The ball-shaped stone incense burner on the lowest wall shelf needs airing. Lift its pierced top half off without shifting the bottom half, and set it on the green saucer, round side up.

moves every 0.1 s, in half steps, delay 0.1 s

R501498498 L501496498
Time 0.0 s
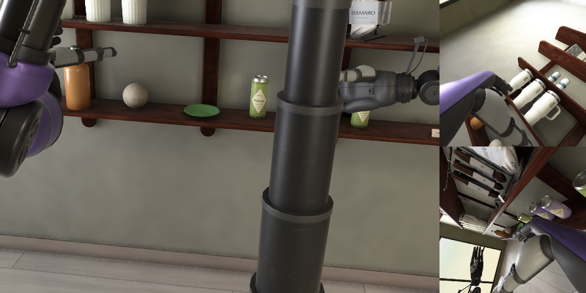C523 R574590599406492466465534587168t526482716i537682718m507683719r478684713l451681680e729502553 L405567591551483584585524453168t526518716i537318718m507317719r478316713l451319680e426560402

Li499500500m500503500
Li496500500m500534497r500518502l500504502
Li493500499m501576474r501572489l503539511
Li492500499m503591433r503601448l510593492
Li494499499m503562427r504581408l513602442
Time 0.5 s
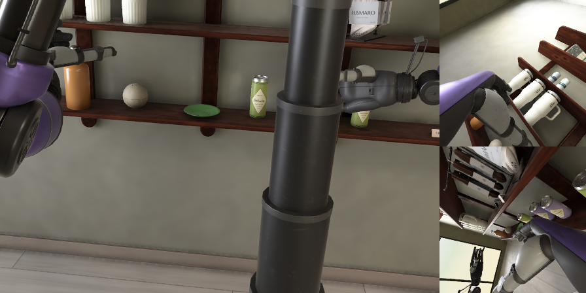C523 R574590598406492466465534587168t526482716i537682718m507683719r478684713l451681680e729502553 L405567591551483584585524453133t526519716i529318718m508401685r479397694l455374690e425560402

Lm503523452r504534429l508560421
Li499500500m501505483l502513443
Lm500501490l500499480
Lr500500496l501500496
Lm500500495l501500497
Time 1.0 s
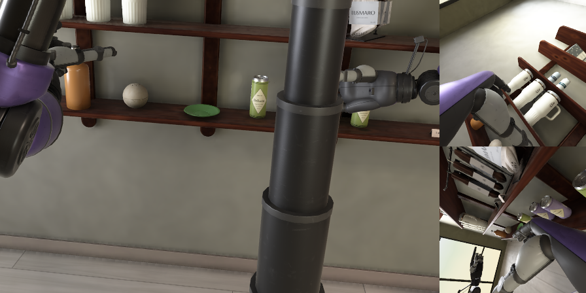C523 R574590598406492466465534587168t526482716i537682718m507683719r478684713l451681680e729502553 L405567591551483584585524453122t526519716i526317717m510424632r483431622l463434609e426560402

Lt500498501i500509502r500499494l500498496
L502502501498502501500t500490501i500518502
L502506506496502501500t500486501i500517501
L503514518488506501500t500487501i500512500
L508526533478510504500i500512500
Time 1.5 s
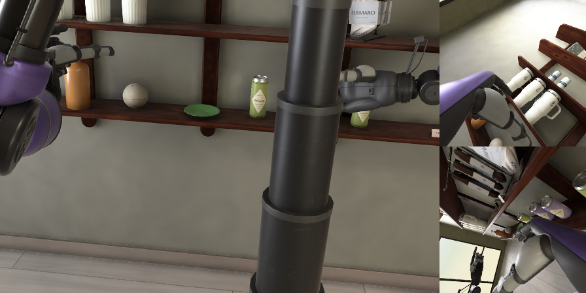C523 R574590598406492466465534587168t526482716i537682718m507683719r478684713l451681680e729502553 L405569592552485584584523451101t527508718i527337719m511424630r483430616l462432605e424560402

L507532546473512506500i500512500
L509538552469512507500t500496498i500505500
L510542555465510510500t500490500i500503500
L513546559463510511500t500488500
L516548562462506511500t500494500i500501500
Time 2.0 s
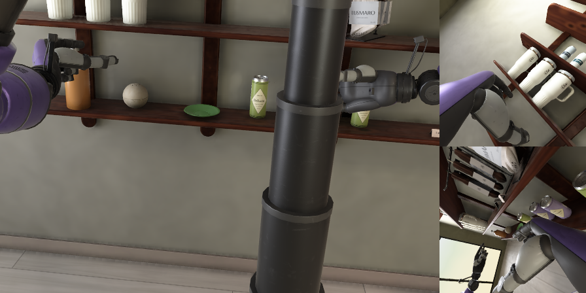C523 R574590598406492466465534587168t526482716i537682718m507683719r478684713l451681680e729502553 L410582608563510577577511437080t527493718i527350719m511424630r483430616l462432605e403550413

L518552563460502514500t500495500i500508500m500500498r500500498l501500498
L523552566463500515500t500499500i500501500m500499500r500500499l501500500
L524554570463496515500t500496500m500500501
L525556572465492516500m500500501
L527556573468488518500
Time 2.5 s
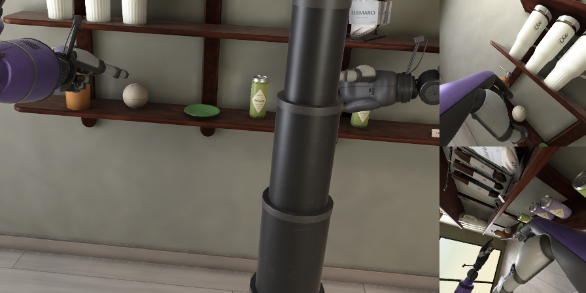C523 R574590598406492466465534587168t526482716i537682718m507683719r478684713l451681680e729502553 L415599625561537570576498435074t527488718i527351719m511424630r483430616l463432604e395545429

L527556571470482517500e553526612
L527554571474478518500
L524552570478478519500
L523552566480476518500
L516540554486476517500
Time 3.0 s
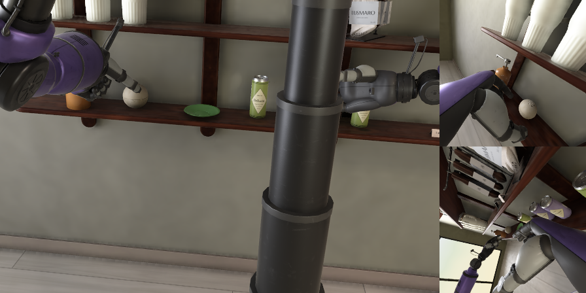C523 R574590598406492466465534587168t526482716i537682718m507683719r478684713l451681680e729502553 L420618646542562566586496450072t527486718i527351719m511424630r483430616l463432604e416555457

L514530540489480513500e585514584
L509516522495486510500e556504563
L505506511498490507500e534500546
L502502501e518496532
Le510494528
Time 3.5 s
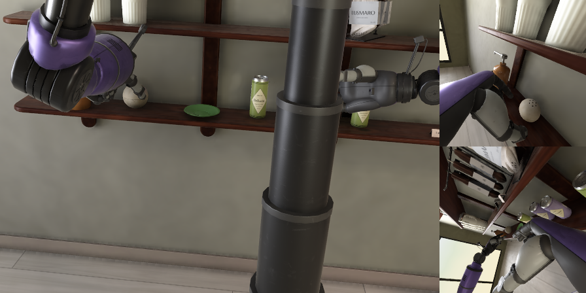C523 R574590598406492466465534587168t526482716i537682718m507683719r478684713l451681680e729502553 L422623653530568567591500459072t527486718i527351719m511424630r483430616l463432604e428558466

hold
hold
hold
hold
hold
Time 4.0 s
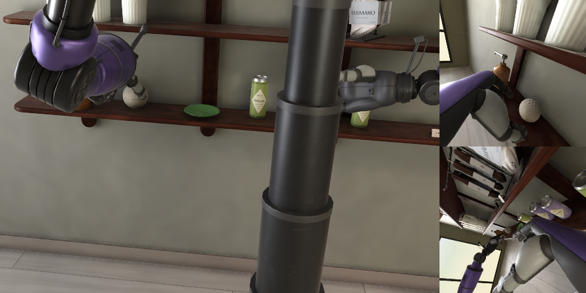C523 R574590598406492466465534587168t526482716i537682718m507683719r478684713l451681680e729502553 L422623653530568567591500459072t527486718i527351719m511424630r483430616l463432604e429558466

L503496497
hold
hold
hold
L503500503
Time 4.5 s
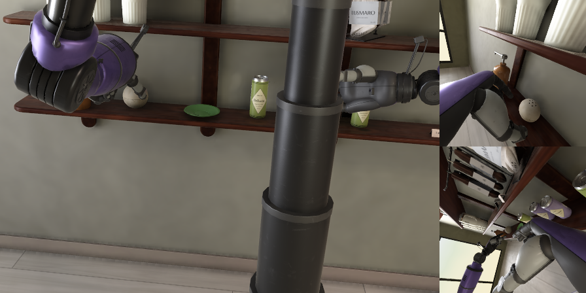C523 R574590598406492466465534587168t526482716i537682718m507683719r478684713l451681680e729502553 L422623653529568567591500459072t527486718i527351719m511424630r483430616l463432604e429558466

L504502513
L508508535
L513514552
L517514560
L518512555
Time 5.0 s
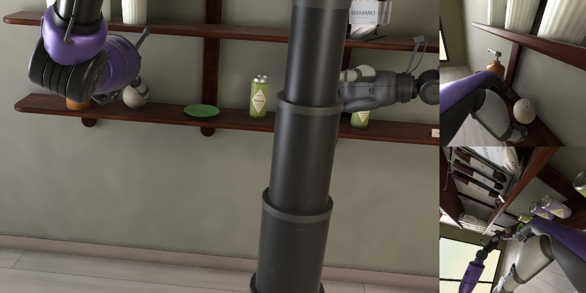C523 R574590598406492466465534587168t526482716i537682718m507683719r478684713l451681680e729502553 L425627664531568567591500458072t527486718i527351719m511424630r483430616l463432604e434555478

L517506543
L513502532
L509500518
L504498507
hold
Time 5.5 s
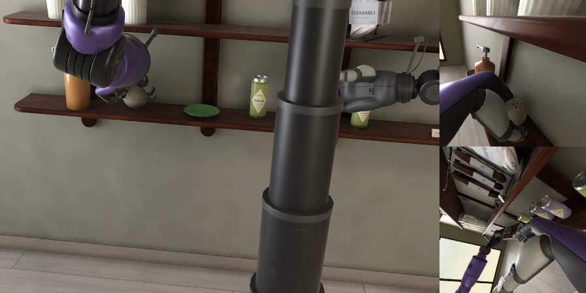C523 R574590598406492466465534587168t526482716i537682718m507683719r478684713l451681680e729502553 L428629672530568566591500459072t527486718i527351719m511424630r483430616l463432604e440552488

hold
hold
L502496499500500500500
hold
hold
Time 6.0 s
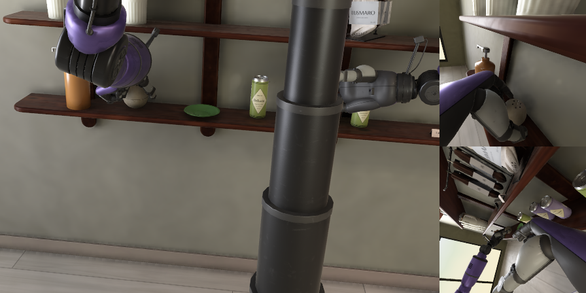C523 R574590598406492466465534587168t526482716i537682718m507683719r478684713l451681680e729502553 L428629672530568567591500459072t527486718i527351719m511424630r483430616l463432604e440552488

hold
hold
L499496496
hold
hold
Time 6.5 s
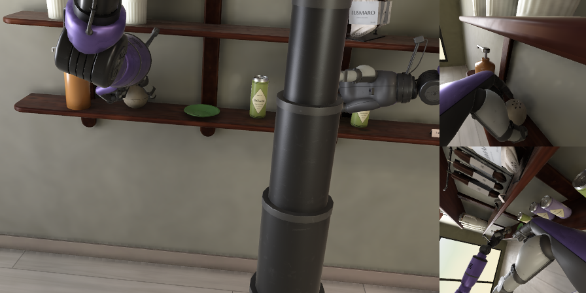C523 R574590598406492466465534587168t526482716i537682718m507683719r478684713l451681680e729502553 L427628672530568567591500459072t527486718i527351719m511424630r483430616l463432604e440552488

hold
hold
L499496498t500496500i500504500
L499496496t500488500i500512500
Lt500488500i500512500
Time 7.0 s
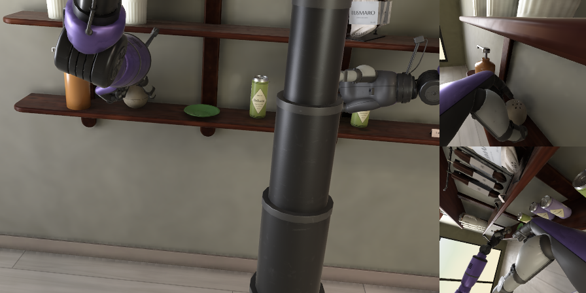C523 R574590598406492466465534587168t526482716i537682718m507683719r478684713l451681680e729502553 L427628672530568567591500459065t527481718i527356719m511424630r483430616l463432604e440552488

Lt500489500i500512500
Lt500492500i500505500
Lt500498500i500504500m500500499l500500499
Lt500487498i501515498m500500495r500499496l500499496
Lt501476496i502527495m500501494r500500495l501499495
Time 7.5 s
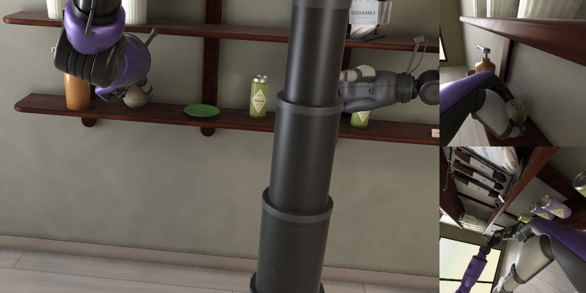C523 R574590598406492466465534587168t526482716i537682718m507683719r478684713l451681680e729502553 L427628672530568567591500459052t527473718i526365719m511424628r483430614l463431603e440552488

Lt501472496i503529495m500500494r500500495l501499496
Lt502469495i504532494m501500494r500500495l501499496
Lm501500495r500499495l501499496
L501494498m500500495r500499495l501499496e494480531
L501490498i502532494m500500495r500499495l500499496
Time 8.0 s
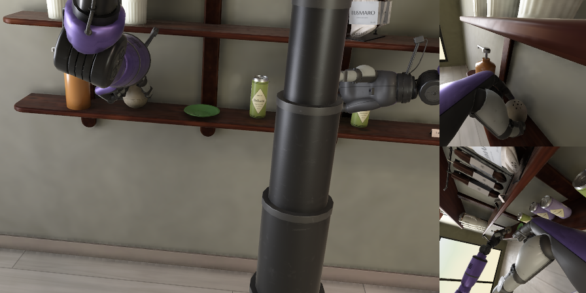C523 R574590598406492466465534587168t526482716i537682718m507683719r478684713l451681680e729502553 L427628672530568567591500459051t527472718i527366719m511424618r483429606l463429595e439552488

L502482499m500500495r499499495l500499496
L502474499m500499495r499499495l500499496
L501470498
L501474498t503470495i504530495m500498497r500498498l500499498
L501484498
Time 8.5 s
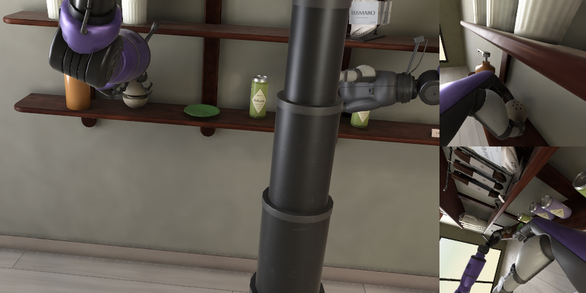C523 R574590598406492466465534587168t526482716i537682718m507683719r478684713l451681680e729502553 L427624672529569567591500459052t526472718i526366719m511422611r483428599l462427590e438552487

Lt503471495i504529495r499497499
Lt503472495i503528495m500499499r499497499
hold
Lt503472496r500499499
L505494494
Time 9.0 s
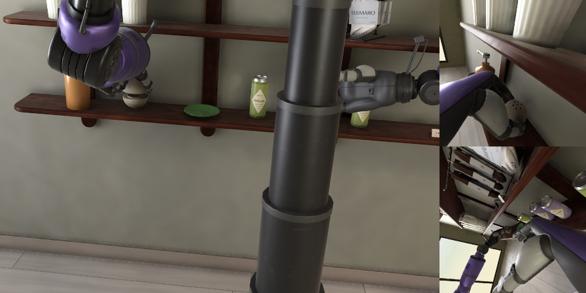C523 R574590598406492466465534587168t526482716i537682718m507683719r478684713l451681680e729502553 L427623672530569567591500459052t526472718i526366719m511421610r482425598l461427589e437552486

L514494492
L533496486
L555496482t503473496i503527496
L572498477500502500500e528508504
L583496476502504499500e528508502
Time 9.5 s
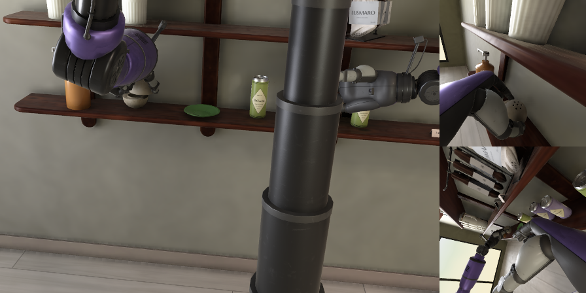C523 R574590598406492466465534587168t526482716i537682718m507683719r478684713l451681680e729502553 L436623669530569566591500459052t526472718i526366719m511421610r482425598l461427589e441554483

L585498477t503475497i503526496e530506504
L588498481501506498500t502476497i502525496e531506508
L589498483499508498500t503476497i502524496e526504511
L589498485499508498500e503494518
L587498485t503476497e500490521
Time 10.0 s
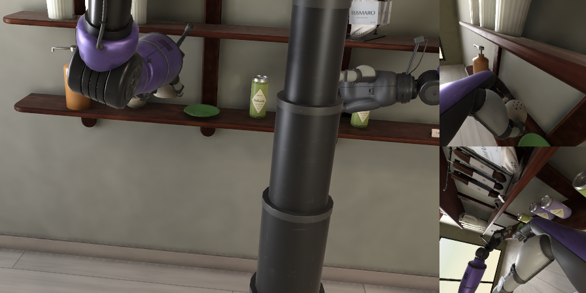C523 R574590598406492466465534587168t526482716i537682718m507683719r478684713l451681680e729502553 L461623663533568565589500455053t526473718i526366719m511421609r482425598l461427589e449559477

L586498488499508498500e497488526
L588502489499510498500e494486529
L585506492499508498500t502477497i502522497e492482536
L575518493499508498500e484476544
L561528495e479472550
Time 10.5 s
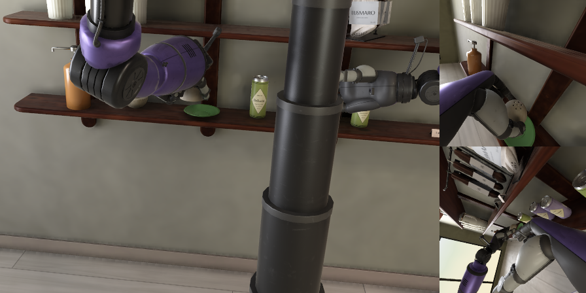C523 R574590598406492466465534587168t526482716i537682718m507683719r478684713l451681680e729502553 L483625660535568564588500452053t526473718i526366720m511421609r482425598l461427589e450558480

L536532496e477472548
R501498498 L517528495t503478497e477474544
L505518496t503479497i503521497e483478534
L501506496e491484526
Le496488522
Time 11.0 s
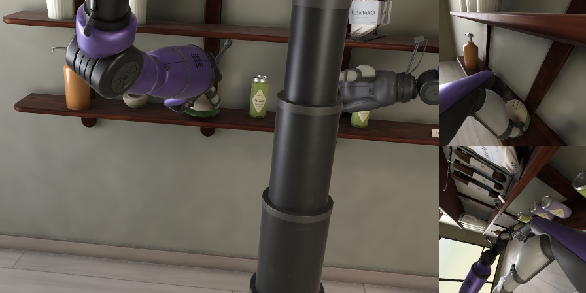C523 R574590598406492466465534587168t526482716i537682718m507683719r478684713l451681680e729502553 L489632660537567564587499451053t526473718i526366720m511421609r482425598l461427589e447555485

L501496498t502478497i502522496
L501498498498502501500t502476497i502524496
hold
hold
L501502498
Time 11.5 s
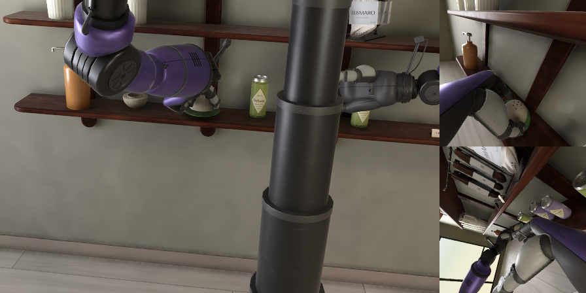C523 R574590598406492466465534587168t526482716i537682718m507683719r478684713l451681680e729502553 L489632660537568563587499450053t526473718i526366719m511421609r482425598l461427589e446555486

L501506498e498486528
L501512498e494482531
L499512498e498482530
L499508498e501486525
Lt503478497i503522497
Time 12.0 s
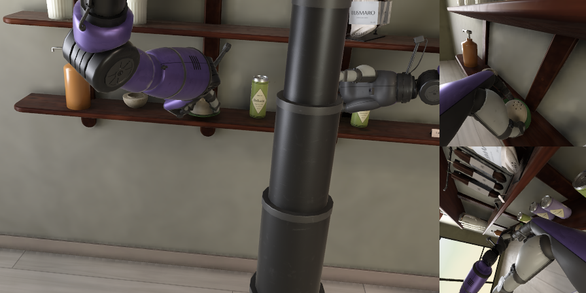C523 R574590598406492466465534587168t526482716i537682718m507683719r478684713l451681680e729502553 L489635660538568563587499450053t526473718i526366719m511421609r482425598l461427589e445553488

hold
hold
Lt501476496i502523496
hold
L501500498t500481498i501518498
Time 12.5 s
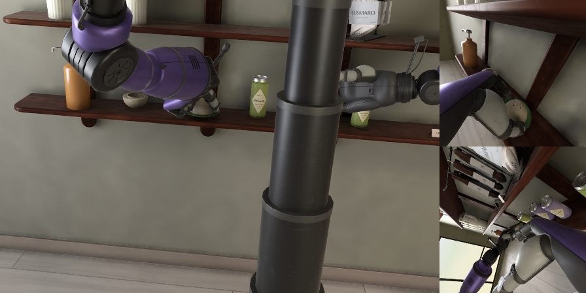C523 R574590598406492466465534587168t526482716i537682718m507683719r478684713l451681680e729502553 L489635660538568563586498450053t528473718i526366719m511421609r482425598l461427589e444553488

Lt500494500i501506500
Lt500501500i501499500l500500501
Lt500503500i500498500l500500501
Li500497500l501500500
Ll501500500
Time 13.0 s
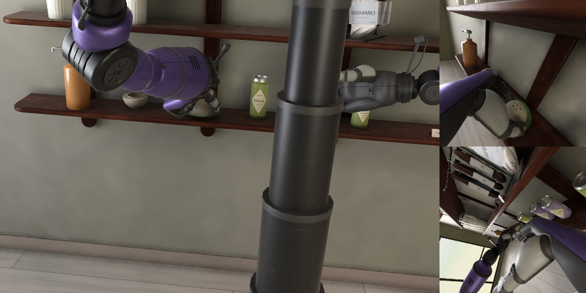C523 R574590598406492466465534587168t526482716i537682718m507683719r478684713l451681680e729502553 L489635660538568563586499450054t528474718i527365720m511421609r482425598l461427590e444553488

hold
L501494498t499503500
L501488496t499506500i500494500m500500501r500501501
L496478487t499513500i500487500m500502509r500500505l499500505
L490468472t499512500i500485500m500501510r500501507l501503509
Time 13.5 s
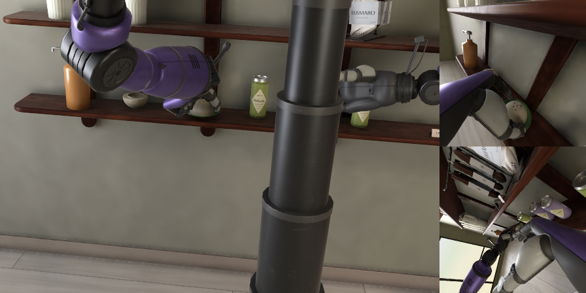C523 R574590598406492466465534587168t526482716i537682718m507683719r478684713l451681680e729502553 L488633659537568563587499450065t527481718i527357720m511422613r483426600l461427591e443553487

L482466453i499491500m500500510r501506508l501502505e457500473
L475470436t499502500m500501510r501505507l502504506e447502459
L474476424m500501508r500503506l502502505e445506445
L476480417m500501506l502502505e447506438
L477484415r499500503l501500503e449504438
